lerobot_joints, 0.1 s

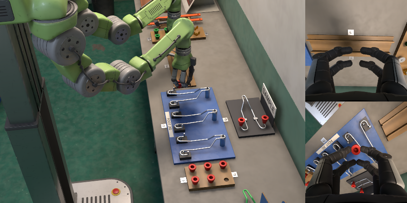R joints -38 20 29 59 128 137 111, 486 113 125, 0 -1 -100, 58 81 -1, 19, tips 18 -18 146, 18 17 146, -18 7 142, -18 -7 142. L joints 29 11 32 65 127 138 8, 498 431 107, 0 0 -100, 1 100 0, 16, tips 19 16 130, 18 -16 131, -18 -16 131, -18 16 131. Torso joints 777. Base. Camera 261 -1222 1179, 5 76 -65, 99 -11 -4
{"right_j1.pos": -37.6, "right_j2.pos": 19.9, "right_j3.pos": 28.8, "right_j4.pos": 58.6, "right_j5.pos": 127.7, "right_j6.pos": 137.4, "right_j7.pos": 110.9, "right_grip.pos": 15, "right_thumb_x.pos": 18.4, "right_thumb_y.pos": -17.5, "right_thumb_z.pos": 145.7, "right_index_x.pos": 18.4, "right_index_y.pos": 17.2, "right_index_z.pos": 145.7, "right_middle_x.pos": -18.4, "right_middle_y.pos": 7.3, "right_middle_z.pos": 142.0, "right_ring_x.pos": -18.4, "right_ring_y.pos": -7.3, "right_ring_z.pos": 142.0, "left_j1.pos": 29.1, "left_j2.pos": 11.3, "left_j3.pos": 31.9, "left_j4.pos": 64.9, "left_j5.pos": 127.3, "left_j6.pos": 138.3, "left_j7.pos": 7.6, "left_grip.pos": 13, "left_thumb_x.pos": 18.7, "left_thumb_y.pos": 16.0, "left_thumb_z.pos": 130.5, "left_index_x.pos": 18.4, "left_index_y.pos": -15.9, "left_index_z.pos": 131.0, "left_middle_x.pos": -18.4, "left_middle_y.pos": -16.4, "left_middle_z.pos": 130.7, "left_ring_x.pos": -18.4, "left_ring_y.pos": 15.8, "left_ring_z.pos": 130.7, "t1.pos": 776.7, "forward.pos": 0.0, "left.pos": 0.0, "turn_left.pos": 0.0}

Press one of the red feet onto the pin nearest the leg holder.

{"right_j1.pos": -41.4, "right_j2.pos": 25.1, "right_j3.pos": 24.2, "right_j4.pos": 56.3, "right_j5.pos": 130.7, "right_j6.pos": 133.6, "right_j7.pos": 117.4, "right_grip.pos": 3, "right_thumb_x.pos": 18.4, "right_thumb_y.pos": -9.8, "right_thumb_z.pos": 142.9, "right_index_x.pos": 18.4, "right_index_y.pos": 6.2, "right_index_z.pos": 141.6, "right_middle_x.pos": -18.4, "right_middle_y.pos": 6.3, "right_middle_z.pos": 141.6, "right_ring_x.pos": -18.4, "right_ring_y.pos": -6.3, "right_ring_z.pos": 141.6, "left_j1.pos": 29.1, "left_j2.pos": 11.2, "left_j3.pos": 32.0, "left_j4.pos": 64.9, "left_j5.pos": 127.2, "left_j6.pos": 138.4, "left_j7.pos": 7.5, "left_grip.pos": 13, "left_thumb_x.pos": 18.7, "left_thumb_y.pos": 16.5, "left_thumb_z.pos": 130.4, "left_index_x.pos": 18.4, "left_index_y.pos": -15.6, "left_index_z.pos": 130.8, "left_middle_x.pos": -18.4, "left_middle_y.pos": -16.2, "left_middle_z.pos": 130.5, "left_ring_x.pos": -18.4, "left_ring_y.pos": 16.1, "left_ring_z.pos": 130.9, "t1.pos": 776.7, "forward.pos": 0.0, "left.pos": 0.0, "turn_left.pos": 0.0}
